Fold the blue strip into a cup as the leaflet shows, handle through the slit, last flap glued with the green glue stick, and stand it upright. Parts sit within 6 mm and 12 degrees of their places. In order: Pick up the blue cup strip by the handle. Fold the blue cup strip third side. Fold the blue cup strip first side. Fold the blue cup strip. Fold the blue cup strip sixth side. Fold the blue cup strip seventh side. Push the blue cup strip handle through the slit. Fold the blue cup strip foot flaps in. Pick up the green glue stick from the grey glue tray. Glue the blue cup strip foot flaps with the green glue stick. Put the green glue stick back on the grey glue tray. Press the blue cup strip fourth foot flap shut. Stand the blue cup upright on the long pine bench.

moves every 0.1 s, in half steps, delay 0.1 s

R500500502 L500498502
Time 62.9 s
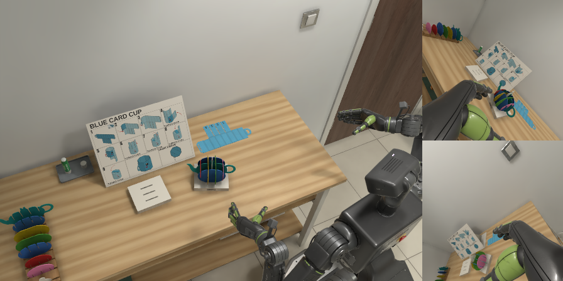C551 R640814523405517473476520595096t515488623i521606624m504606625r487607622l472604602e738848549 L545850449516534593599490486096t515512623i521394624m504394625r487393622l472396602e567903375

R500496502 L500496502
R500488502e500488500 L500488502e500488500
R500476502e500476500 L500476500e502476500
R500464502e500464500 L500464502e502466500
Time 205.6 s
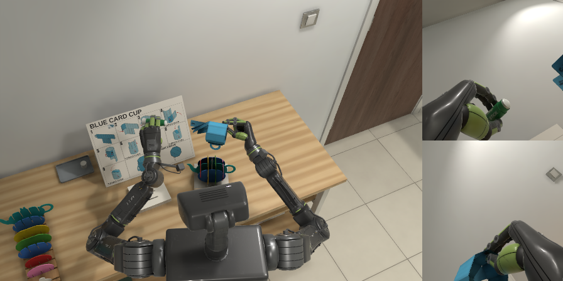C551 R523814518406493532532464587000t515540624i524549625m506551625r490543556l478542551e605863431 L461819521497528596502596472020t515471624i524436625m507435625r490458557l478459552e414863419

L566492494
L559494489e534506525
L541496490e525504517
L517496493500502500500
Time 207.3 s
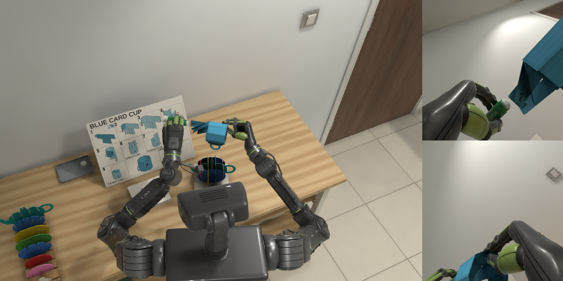C551 R523814517406493532532464587000t515540624i524549625m506551625r490543556l478542551e605863431 L480817520498529596492595471020t515471624i524436625m507435625r490458557l478459552e422863428

L537496489
L532498487
L530502484
L527506478
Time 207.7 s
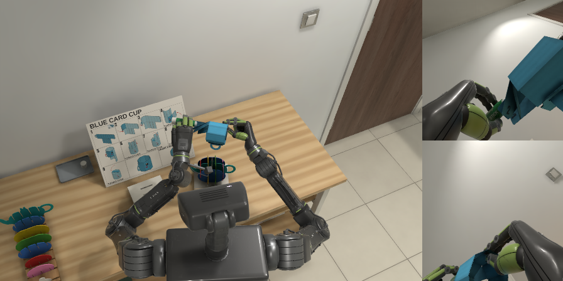C551 R523814518406493532532464587000t515540624i524549625m506551625r490543556l478542551e605863431 L488817518497529596491595471020t516471624i524435625m506435625r490458557l478459552e429864430

L523508476e514508498
L525506478e514506500
L525504480
L516500488
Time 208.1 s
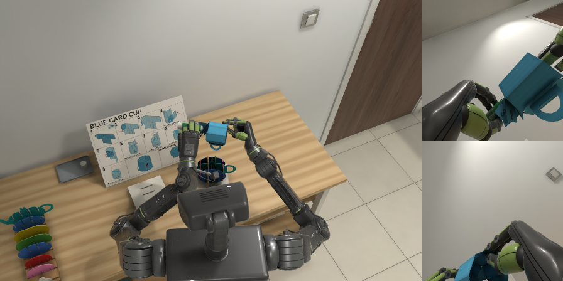C551 R523814517406493532532464587000t515540624i524549625m506551625r490543556l478542551e605863431 L493818513497529596491595471020t516471624i524435625m506436625r490458557l478459552e433866430

Lt499494499i500503500
hold
L498498498
L499498496
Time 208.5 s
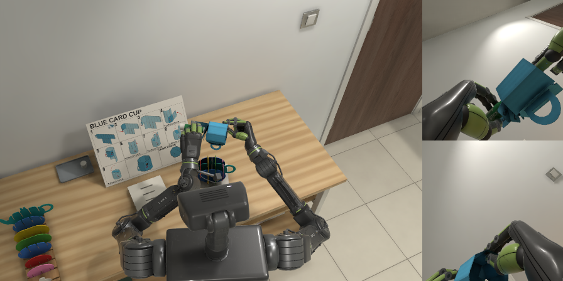C551 R523814518406493532532464587000t515540624i524549625m506551625r490543556l478542551e605863431 L495819513497529596491595471021t515471624i524435626m506436625r490458557l478459552e435867430

L507500493
L515502490
L515502492
L511500494
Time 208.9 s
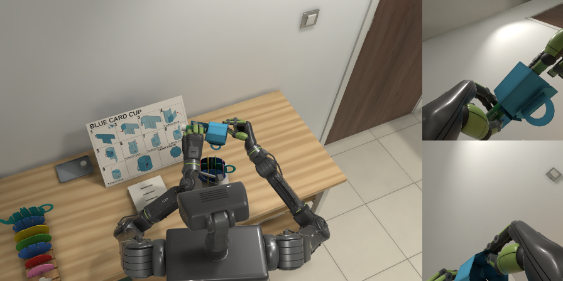C551 R523814518406493532532464587000t515540624i524549625m506551625r490543556l478542551e605863431 L497819511497529596491595471021t515471624i524436626m506436625r490458557l478459552e436868430

L505498495
hold
L493498497
L488498500
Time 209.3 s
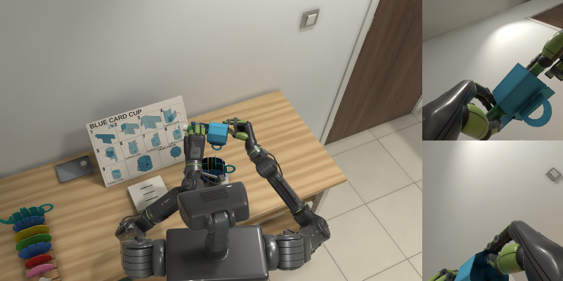C551 R523814518406493532532464587000t515540624i524549625m506551625r490543556l478542551e605863431 L498819511497529596491595471021t514471624i524436626m506436625r490458557l478459552e437868430

L488504504
L495510505
L500508502
L504500499
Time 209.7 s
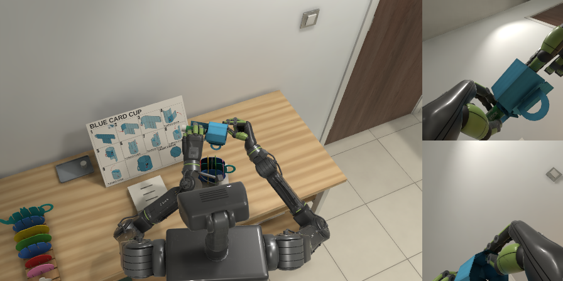C551 R523814518406493532532464587000t515540624i524549625m506551625r490543556l478542551e605863431 L497821512497529596491595471021t514471624i524436626m506436625r490458557l478459552e436868429

L508496497
L509496495t501493498i499502499m501503499
hold
hold
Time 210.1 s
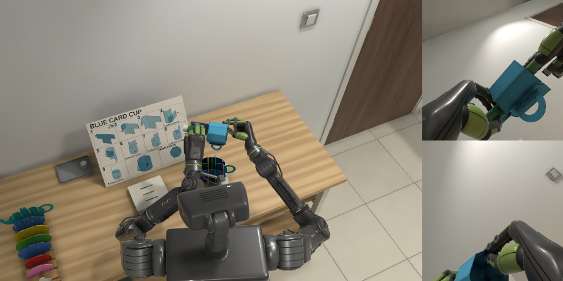C551 R523814518406493532532464587000t515540624i524549625m506551625r490543556l478542551e605863431 L498821512497529596491595471020t514471624i524436626m506435625r490458557l478459552e437869429

L494498499
L488498502
L489494506
L495492507
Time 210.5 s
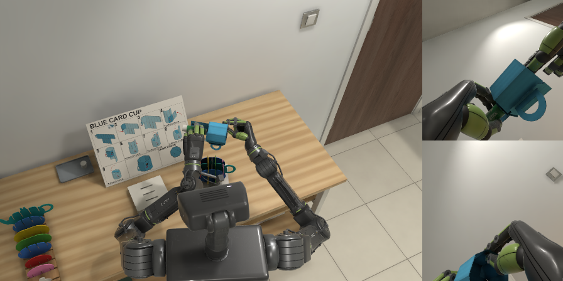C551 R523814517406493532532464588000t515540624i524549625m506551625r490543556l478542551e605863431 L497821513497529596491595471020t515471624i523436625m507435625r490458557l478459552e437869429

L501494504
L504496499
L507496495
L509498495e505496505
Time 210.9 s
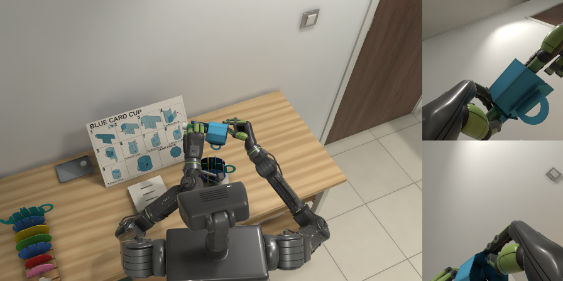C551 R523814518406493532532464587000t515540624i524549625m506551625r490543556l478542551e605863431 L498820514497529596491595471020t515471624i523435625m507435625r490458557l478459552e437868430

hold
hold
L494498499
L488496498
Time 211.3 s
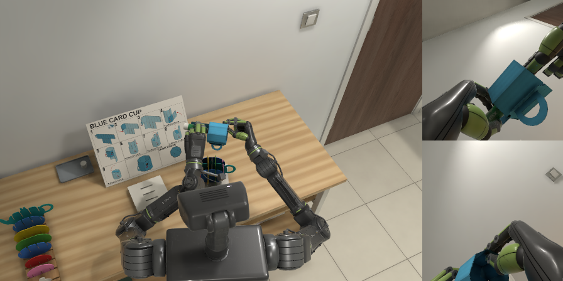C551 R523814518406493532532464587000t515540624i524549625m506551625r490543556l478542551e605863431 L498820514497529596491595471020t514471624i523436625m507435625r490458557l478459552e438868430

L487490496
L493486491
L499488492
L503494495
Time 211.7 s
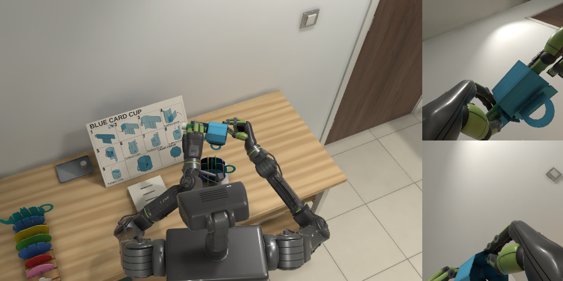C551 R523814517406493532532464587000t515540624i524549625m506551625r490543556l478542551e605863431 L497819513497529596491595471020t515471624i523435625m507435625r490458557l478459552e436867430

L508496497
L508498497
L505498495
L501498496t502493499
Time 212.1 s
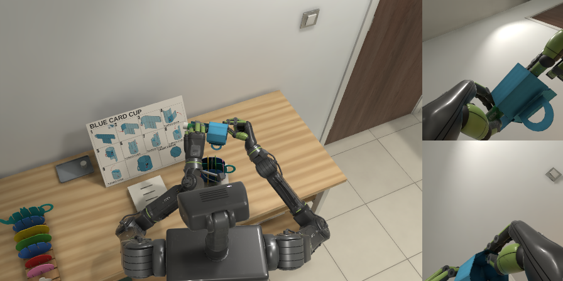C551 R523814518406493532532464587000t515540624i524549625m506551625r490543556l478542551e605863431 L498819513497529596491595471020t514471624i523436625m507435625r490458557l478459552e438867431

L494496499
L488496500
L488494504
L495494509
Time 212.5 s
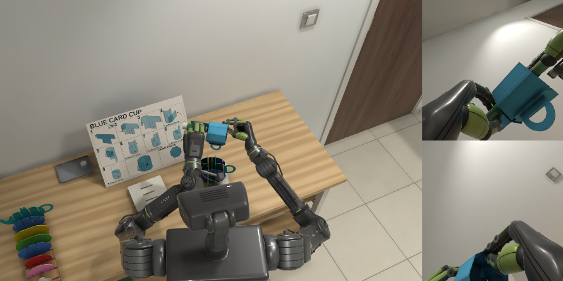C551 R523814517406493532532464588000t515540624i524549625m506551625r490543556l478542551e605863431 L497818513497529596491595471020t515471624i523435626m507435625r490458557l478459552e437867431

L501494506
L504496499
L507496495
L509498495
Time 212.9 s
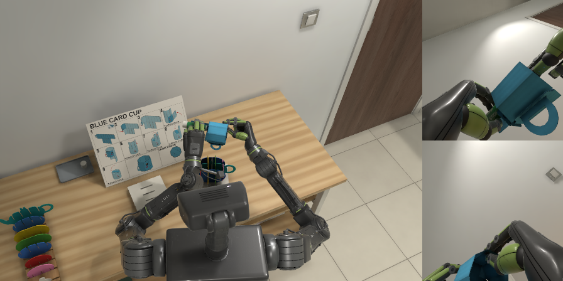C551 R523814518406493532532464587000t515540624i524549625m506551625r490543556l478542551e605863431 L498818514497529596491595471020t516471624i523435626m507435625r490458557l478459552e437867432

hold
hold
L494498499
L488498500
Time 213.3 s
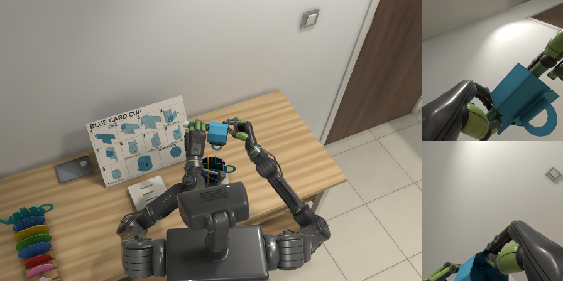C551 R523814518406493532532464587000t515540624i524549625m506551625r490543556l478542551e605863431 L499818514497529596491595471021t515471624i523435626m507435625r490458557l478459552e439867432

L488504502
L494508503
L500506502
L506500499
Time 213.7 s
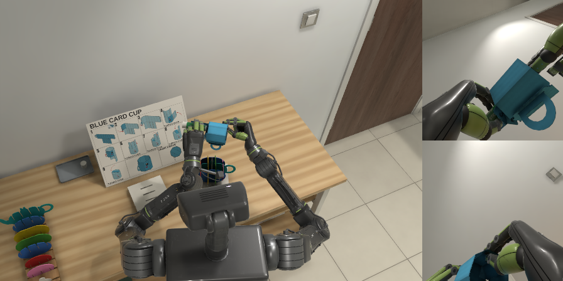C551 R523814518406493532532464587000t515540624i524549625m506551625r490543556l478542551e605863431 L497819515497529596491595471021t516471624i523435626m507435625r490458557l478459552e437867431

L510498497
L507498495
L503498495e499496506
L501498496
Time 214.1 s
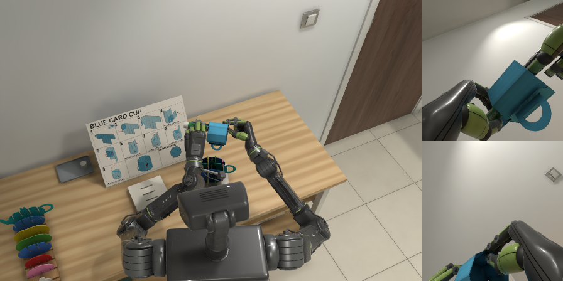C551 R523814518406493532532464587000t515540624i524549625m506551625r490543556l478542551e605863431 L499819515497529596491595471020t515471624i523435626m507435625r490458557l478459552e439867431

L499500494
L499502490
L498504488
L498504486
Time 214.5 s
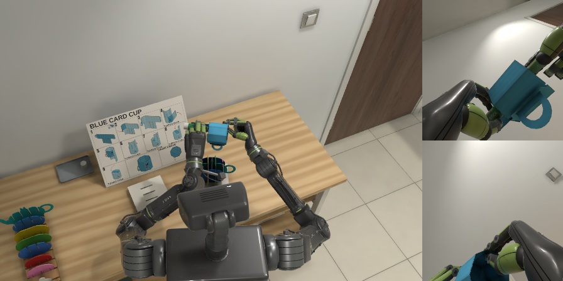C551 R523814518406493532532464588000t515540624i524549625m506551625r490543556l478542551e606863431 L499820514497529596491595471021t515471624i523435626m507435625r490458557l478459552e438867431

L498502486
L498502486
L496496488
L497488492
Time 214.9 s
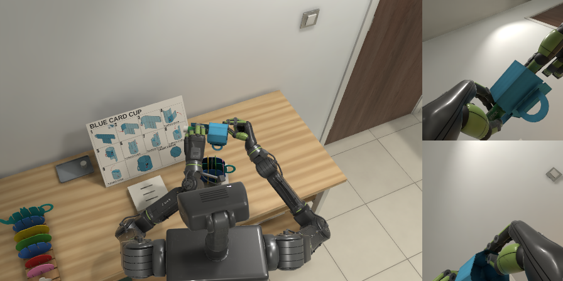C551 R523814517405493532532464588000t515540624i524549625m506551625r490543556l478542551e606863432 L498821512497529596491595471021t516471624i523435626m507435625r490458557l478459552e437869430

L500486498
L501490504
L501492506
L501490506
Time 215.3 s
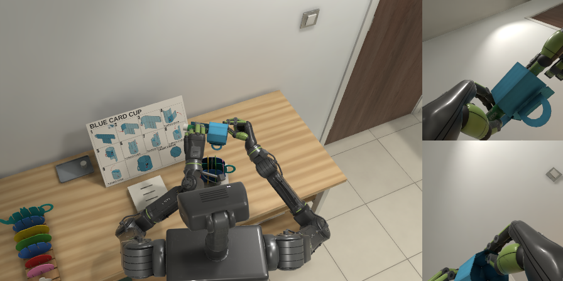C551 R523814517406493532532464588000t515540624i524549625m506551625r490543556l478542551e605863432 L498819512497529596491595471020t515471624i523435626m507435625r490458557l478459552e437868430

L501490508
L501492508
L494494503
L486496500
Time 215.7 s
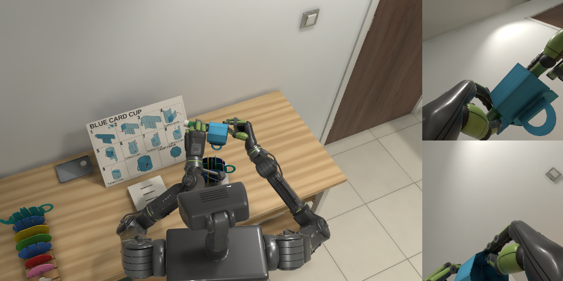C551 R523814518406493532532464588000t515540624i524549625m506551625r490543556l478542551e605863431 L499818514497529596491595471020t515471624i523436625m507435625r490458557l478459552e438867432

L476496501
L470496504
L463494509
L453494513e461486496
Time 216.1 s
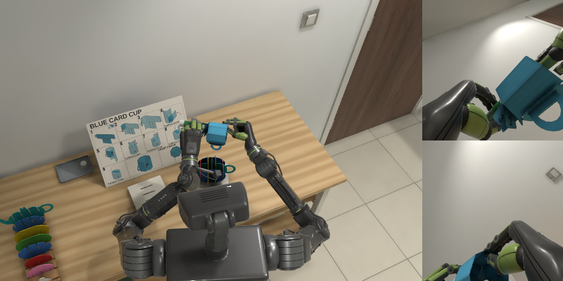C551 R523814517406493532532464587000t515540624i524549625m506551625r490543556l478542551e605863432 L494817515497529596491595471020t516471624i523435626m507435625r490458557l478459552e435866431

L446494516e455484494
L442494517e454484491
L439494513
L445494508
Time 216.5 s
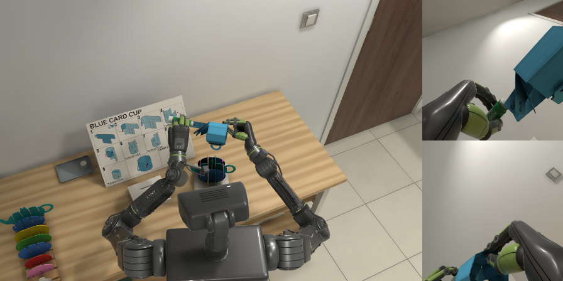C551 R523814518406493532532464587000t515540624i524549625m506551625r490543556l478542551e605863432 L482817519497529596491595471020t516471624i523435626m507435625r490458557l478459552e426863430

L466498503
hold
Lt500493498i500503499
hold
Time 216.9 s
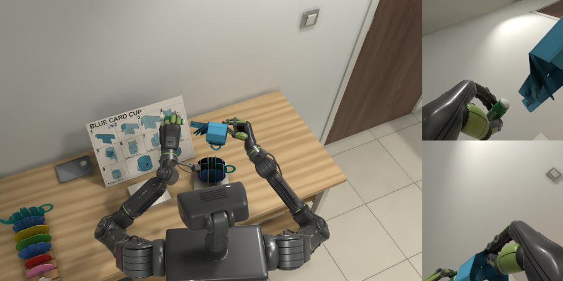C551 R523814517406493532532464587000t515540624i524549625m506551625r490543556l478542551e605863431 L476817520497529596491595471020t516471624i523435626m507435625r490458557l478459552e420862427

hold
hold
Ri493479488m498482487 L456510488504494483500
L414524478505488465500e488536443
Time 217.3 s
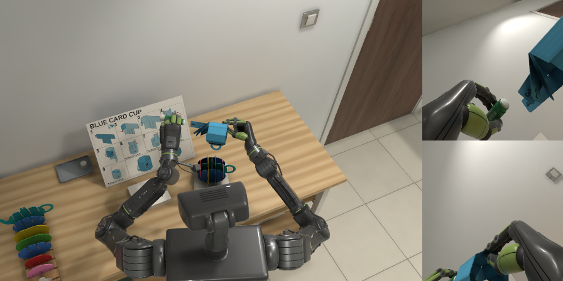C551 R523814518406493532532464587000t515540624i524549625m506551625r490543556l478542551e605863431 L475817520497528596492596471020t516471624i524435625m507435625r490458557l478459552e421862427

L397530473504484459500e486538433
Rm498482489 L397528473506484459500e491534437
L397530475506484459500
L400530476506486459500
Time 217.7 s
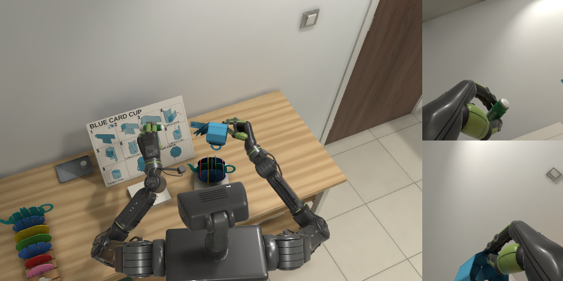C551 R523814517406493532532464587000t515540624i524549625m506551625r490543556l478542551e605863431 L453824515495527596525594475020t516471624i524435625m507435625r490458557l478459552e418870414

L400528476504486459500
L399528474504484459500e499516452
L399528474506484459500e500512456
L397528475506484459500e502512461
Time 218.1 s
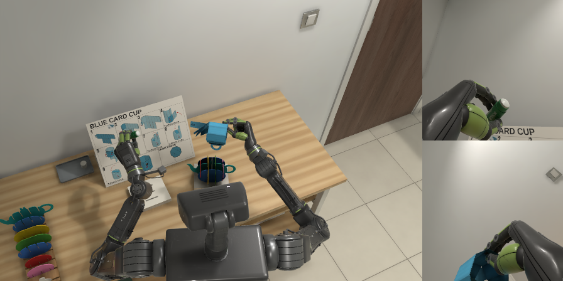C551 R523814517406493532532464587000t515540624i524549625m506551625r490543556l478542551e605863432 L431830510493526596555582482020t516471624i524435625m507435625r490458557l478459552e417875402

L399528474504484461500e503512467
L399530474504484459500e502508471
L402528476504484459500e501504476
L402528476504484459500e499502482
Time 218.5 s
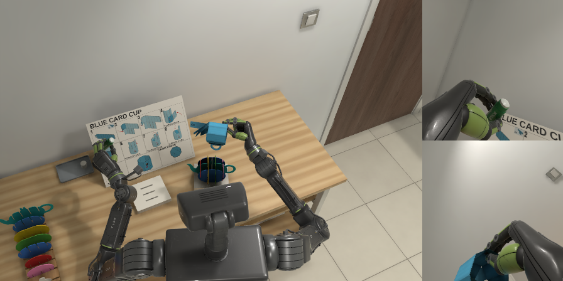C551 R523814517406493532532464587000t515540624i524549625m506551625r490543556l478542551e605863432 L409837506490525596579561492020t515471624i524435625m507435625r490458557l478459552e417877393

L400528476504484459500e498502484
L401528474504484459500e494498489
L401528474504484461500e491496493
L404528478504486461500e490494497
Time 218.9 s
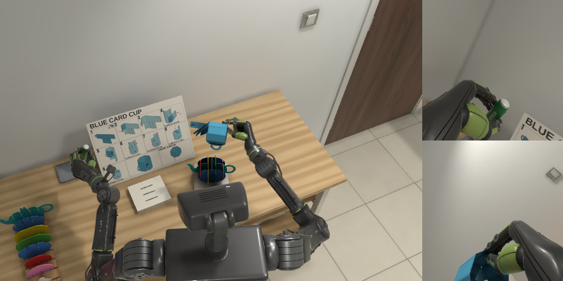C551 R522814517406493532532464587000t515540624i524549625m506551625r490543556l478542551e605863431 L387844501487526596594534504020t515471624i524435625m507435625r490458557l478459552e416877389

L411534487504486459500e491494509
Rm498481488 L421540499505486463500e497494521
L438552515503490477500e501498524
L452558529e506498527
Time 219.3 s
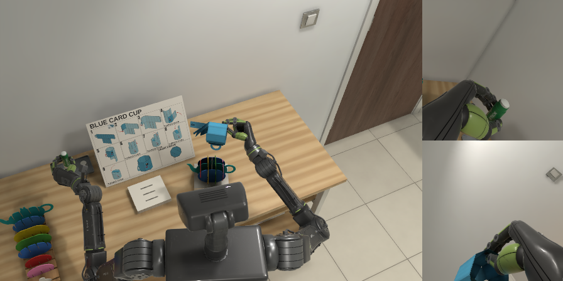C551 R522814517406493532532464587000t515540624i524549625m506551625r490543556l478542551e605863432 L367853500485527595599507514020t515471624i524435625m507435625r490458557l478459552e414876391

L464568546e513500536
L474570554e519500550
L476576560e525500561
L478576560e528494567
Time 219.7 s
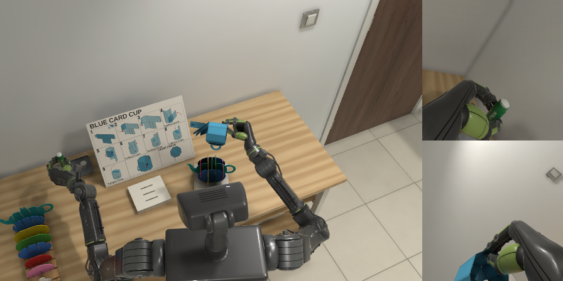C551 R522814518406493532532464587000t515540624i524549625m507551625r490543556l478542551e605863431 L359869510484527595599505515020t515471624i524435625m507435625r490458557l478459552e417875398

L485572551e530492564
L489566538e528490556
L495560523
L500552512
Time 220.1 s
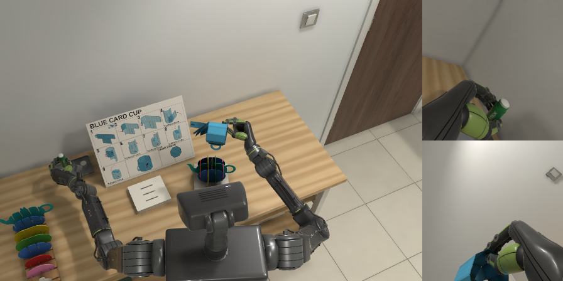C551 R522814518406493532532464587000t515540624i524549625m507551625r490543556l478542551e605863431 L355885520484527595599506515020t515471624i524435625m507435625r490458557l478459552e423874411

L503540504
L502526502
L502514500
L502510500
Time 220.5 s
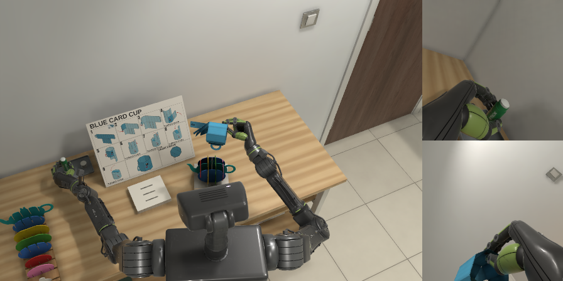C551 R522814517406493532532464587000t515540624i524549625m507551625r490543556l478542551e605863431 L355893521484527595599506515020t515471624i524435625m507435625r490458557l478459552e427873417

L502504498
L502498498500500498500
hold
Ri494480489m497482488
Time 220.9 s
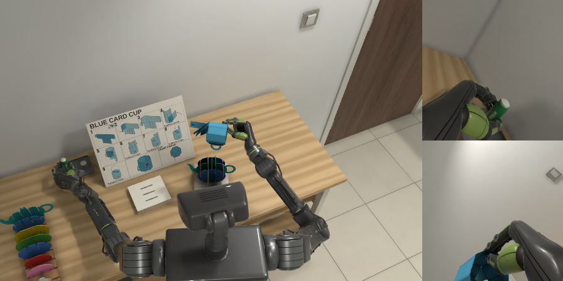C551 R523814517406493532532464587000t515540624i524549625m507551625r490543556l478542551e605863431 L355894521484528595599505515020t516470624i524435625m507435625r490458557l478459552e428873418

Lt499495499i500502500m499502500
Lt500498500i500501500m500501500
L502498498t500501500i500499500m500499500
Lt500503500i500497500m500497500
